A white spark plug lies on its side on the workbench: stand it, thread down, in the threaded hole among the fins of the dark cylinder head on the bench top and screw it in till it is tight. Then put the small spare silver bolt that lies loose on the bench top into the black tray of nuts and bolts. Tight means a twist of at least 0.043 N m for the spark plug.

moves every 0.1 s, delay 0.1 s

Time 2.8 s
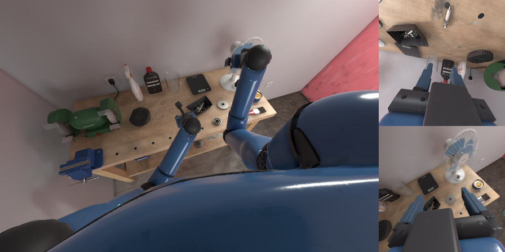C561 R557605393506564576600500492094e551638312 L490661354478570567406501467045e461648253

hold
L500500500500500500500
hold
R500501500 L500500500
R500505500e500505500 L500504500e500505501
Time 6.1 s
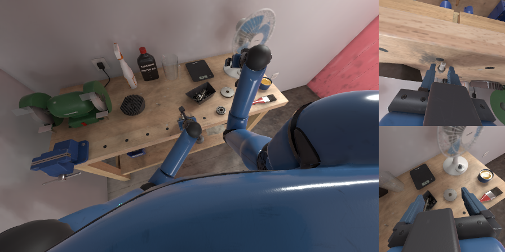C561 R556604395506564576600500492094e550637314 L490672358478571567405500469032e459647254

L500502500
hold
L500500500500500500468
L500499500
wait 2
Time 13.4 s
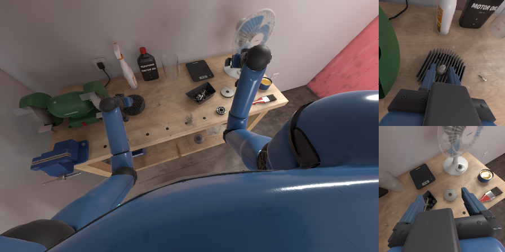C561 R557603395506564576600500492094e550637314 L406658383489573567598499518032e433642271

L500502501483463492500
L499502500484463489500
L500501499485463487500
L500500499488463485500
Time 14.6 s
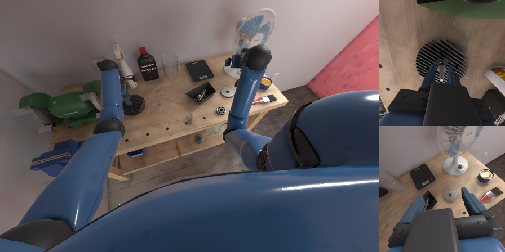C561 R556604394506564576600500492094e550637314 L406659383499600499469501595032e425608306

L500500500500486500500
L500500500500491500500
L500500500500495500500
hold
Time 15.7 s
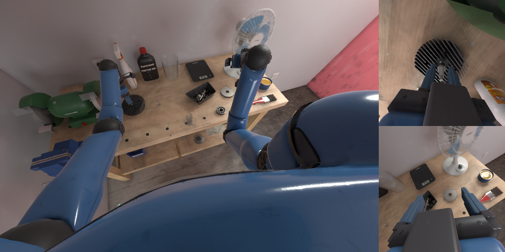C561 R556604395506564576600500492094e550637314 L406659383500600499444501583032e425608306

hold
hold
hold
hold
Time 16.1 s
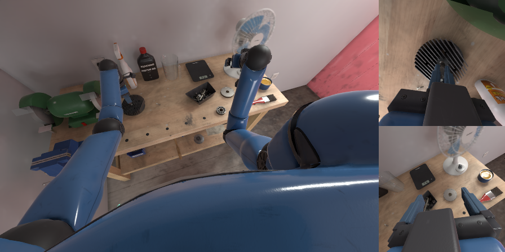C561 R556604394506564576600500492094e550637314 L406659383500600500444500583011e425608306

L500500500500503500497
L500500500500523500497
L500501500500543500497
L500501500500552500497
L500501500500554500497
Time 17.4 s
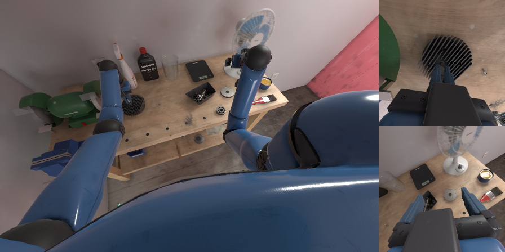C561 R556604395506564576600500492094e550637314 L406659383500600500598500517011e425609306

L500501500500554500497
L501501500500554500497
L501501500500554500497
L501501500500551500510
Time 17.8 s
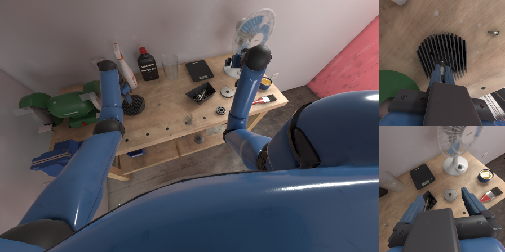C561 R556604395506564576600500492094e550637314 L406659383500600500580500440011e425609306

L501501500500532500500
L501501500500511500500
hold
L500500500500500500500
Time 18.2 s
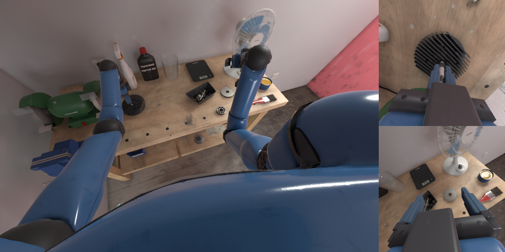C561 R557604395506564576600500492094e550637314 L406660383500600500542500409021e425609306

hold
hold
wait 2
L500499500500476500500
L500498500500452500500
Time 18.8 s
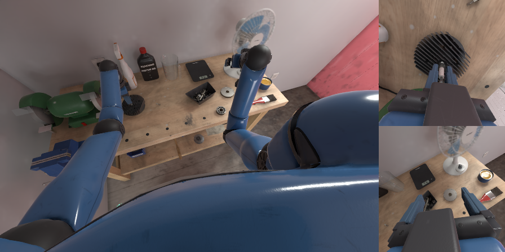C561 R556604395506564576600500492094e550637314 L406660383500600500542500409021e425609306

L500498500500444500500
L500499500500444500500
L500500499500444500500
L500500499500443500500
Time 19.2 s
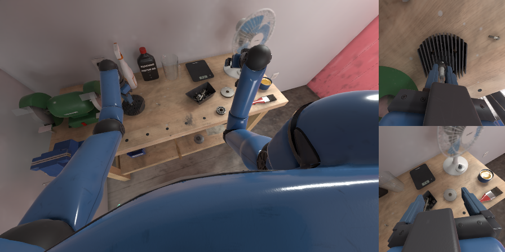C561 R556604394506564576600500492094e550637314 L406659383500600500594500465021e425609306

L500500500500443500500
L500500500500443500500
L500500500500443500500
L500499500500443500500
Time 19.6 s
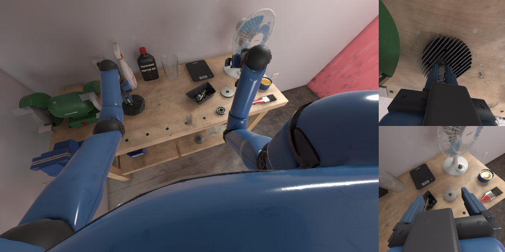C561 R556604395506564576600500492094e550637314 L406659383500600500588500548021e425609306

L500499500500444500500
L500500499500444500500
L500500499500443500500
L500499500500443500500
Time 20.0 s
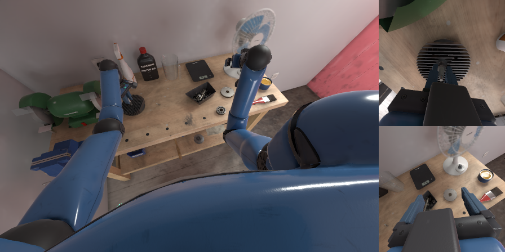C561 R556604394506564576600500492094e550637314 L406659383500600500521500598021e425608306

L500499500500444500500
L500500500501444500500
L500500500501443500500
L500500500500443500500
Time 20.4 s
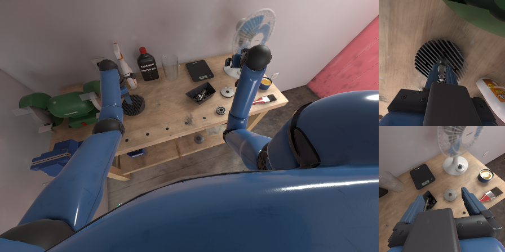C561 R556604395506564576600500492094e550637314 L406659383500600500440500580021e425609306

L500499500500444500500
L500499499500448500487
L501500499500467500500
L500500500500488500500
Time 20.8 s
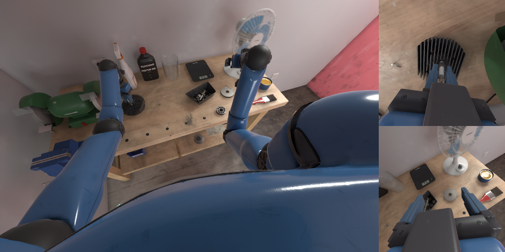C561 R556604395506564576600500492094e550637314 L406659383500600500400500509021e425609306

hold
hold
hold
hold
L500500500500500500497
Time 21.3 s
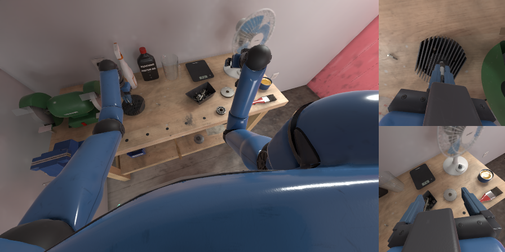C561 R556604394506564576600500492094e550637314 L406659383500600500400500498011e425609306

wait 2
L500500500500524500500
L500501500500548500500
L500501500500556500500
L500501500500556500500
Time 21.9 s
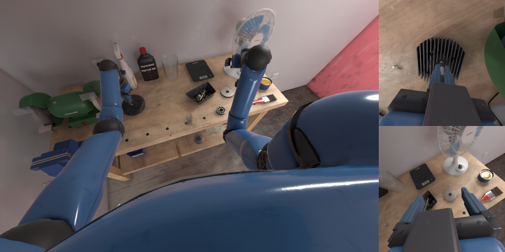C561 R556604395506564576600500492094e550637314 L406659384500600500406500533011e425608306

L500501500500556500500
L500501500500556500500
L500501500500557500500
L500501500500557500500
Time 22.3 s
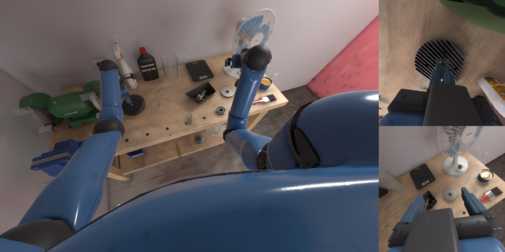C561 R556604395506564576600500492094e550637314 L406659384500600500463500593011e425608306

L500501500500556500500
L500501500500556500500
L500501500500557500500
L500501500500557500500
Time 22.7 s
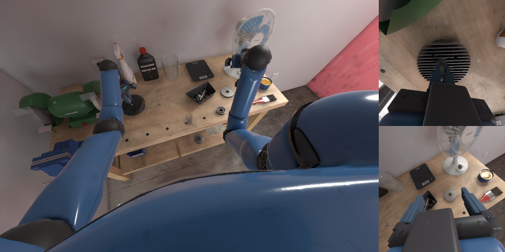C561 R556604395506564576600500492094e550637314 L406659384500600500546500589011e425609306

L500501500500556500500
L500501500500556500500
L500501500500557500500
L500501500500557500500
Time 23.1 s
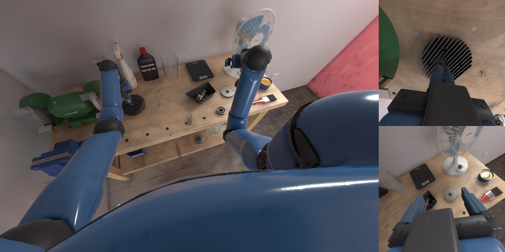C561 R556604395506564576600500492094e550637314 L406659383500600500597500523011e425609306

L500501500500557500500
L500501500500556500500
L500501500500556500500
L500501500500553500510
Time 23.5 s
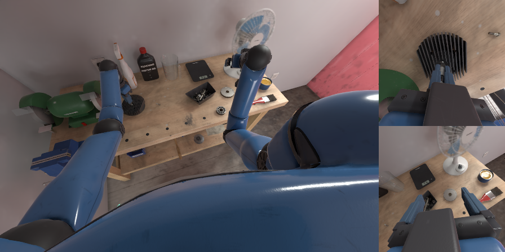C561 R556604395506564576600500492094e550637314 L406659383500600500581500442011e425609306

L500501500500533500500
L501501500500512500500
hold
hold
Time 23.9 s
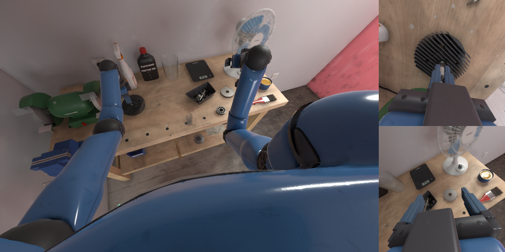C561 R556604395506564576600500492094e550637314 L406659383500600500542500409011e425609306

hold
hold
hold
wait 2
L499499500500476500500
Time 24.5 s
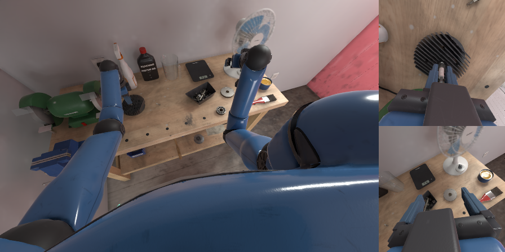C561 R556604394506564576600500492094e550637314 L406660383500600500542500409021e425609306

L500498500500452500500
L500499500500444500500
L500500500500444500500
L500499499500443500500
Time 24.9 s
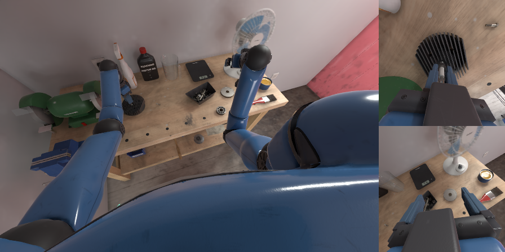C561 R556604394506564576600500492094e550637314 L406660383500600500584500446021e425609306

L500499499500444500500
L500500500500444500500
L500500500500443500500
L500499500500443500500
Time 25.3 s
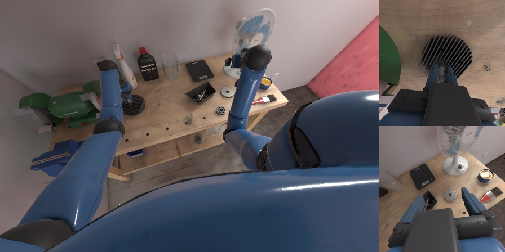C561 R556604394506564576600500492094e550637314 L406660383500600500596500528021e425609306

L500500500500444500500
L500500500500444500500
L500499500500443500500
L500499500500443500500
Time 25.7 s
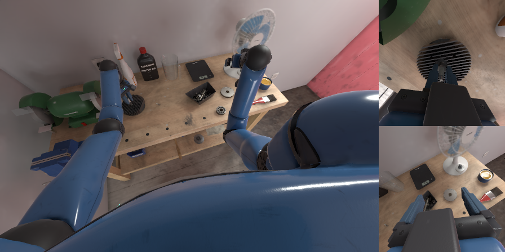C561 R556604394506564576600500492094e550637314 L406660383500600500541500591021e425608306

L500500499500444500500
L500500499500443500500
L500499500500443500500
L500499500500443501500
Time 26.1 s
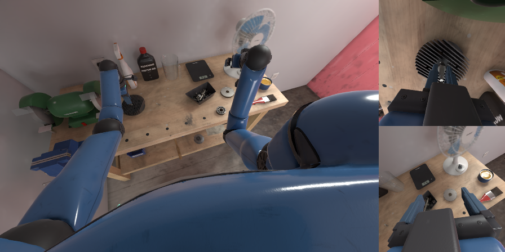C561 R556604394506564576600500492094e550637314 L406660383500600500458501591021e425608306

L500500500500444501500
L500500500500444500500
L500499500500448500488
L500499500500467500500
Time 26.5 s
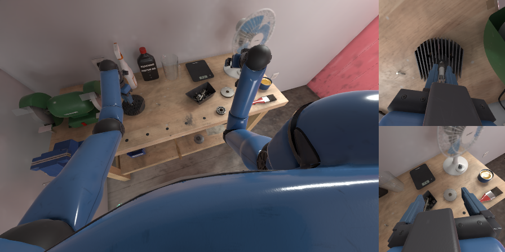C561 R556604395506564576600500492094e550637314 L406660383500600500404500527021e425608306

L500500500500488500500
hold
L500500499500500500497
hold
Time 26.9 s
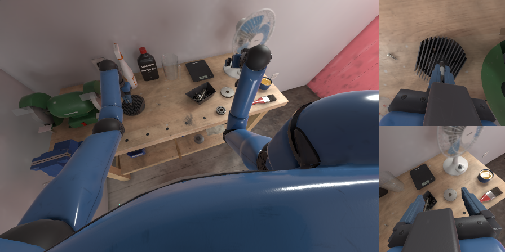C561 R556604395506564576600500492094e550637314 L406659384500600499400500497011e425608306

L500500499500501500497
L500500500500501500497
L500500500500500500497
L500500500500500500497
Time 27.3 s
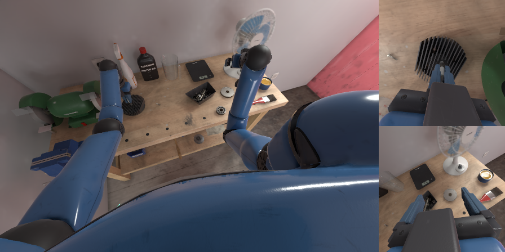C561 R556604394506564576600500492094e550637314 L406659383500600499400500498011e425608306

L500500499500500500497
L500500499500500500497
L500500499500500500497
L500500500500504500497
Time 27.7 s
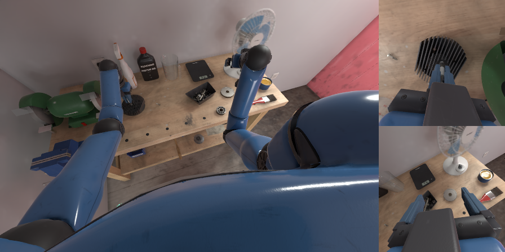C561 R556604395506564576600500492094e550637314 L406659383500600500400500498011e425608306

L500501500500524500497
L500501500500545500497
L500501500500554500504
L500501500500556500500
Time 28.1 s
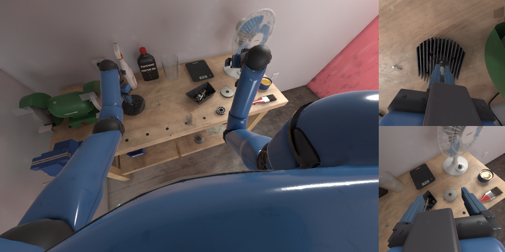C561 R556604395506564576600500492094e550637314 L406659384500600500405500533011e425608307

L500501500500557500500
L500501500500557499500
L500501500500557499500
L500501500500556500500
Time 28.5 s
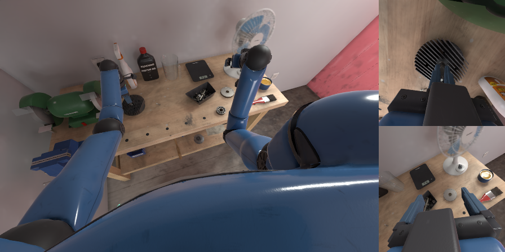C561 R556604395506564576600500492094e550637314 L406660384500600500463500593011e425608306

L500501500500556500500
L500501500500556499500
L500501500500557499500
L500501500500557500500
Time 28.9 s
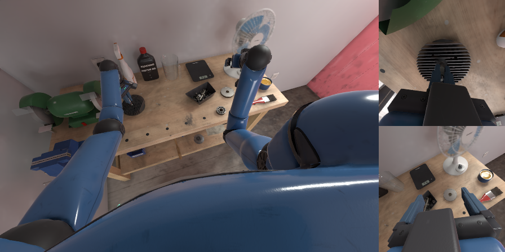C561 R556604395506564576600500492094e550637314 L406660383500600500545500589011e425609306

L500501500500556500500
L500501500500557500500
L500501500500557500500
L500501500500557500500
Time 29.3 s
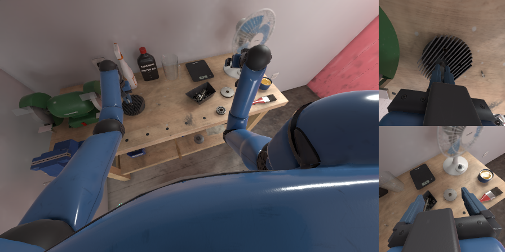C561 R556604395506564576600500492094e550637314 L406660383500600500597500523011e425609306

L500501500500556500500
L500501500500556500500
L500501500500557500500
L501501500500553500510
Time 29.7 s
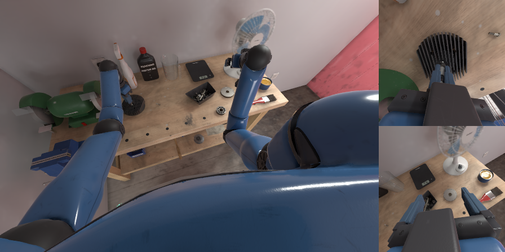C561 R556604395506564576600500492094e550637314 L406660383500600500581500442011e425609306

L501501500500533500500
L501501500500512500500
hold
L500500500
